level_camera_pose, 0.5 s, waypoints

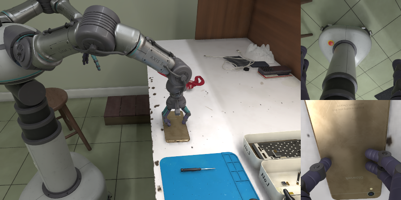R 64 440 532, 1 100 0, -100 1 -4, 34, tips 0 -26 96, 8 20 96, -8 20 96. L -265 406 885, 0 100 0, 73 0 -68, 83, tips 0 50 96, 8 -49 97, -8 -49 97. Camera 1208, -2 56 83, 100 3 0
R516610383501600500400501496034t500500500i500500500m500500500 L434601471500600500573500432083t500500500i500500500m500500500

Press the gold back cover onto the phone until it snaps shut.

R516613383500600500400500496043t500499500i500507501m500507501
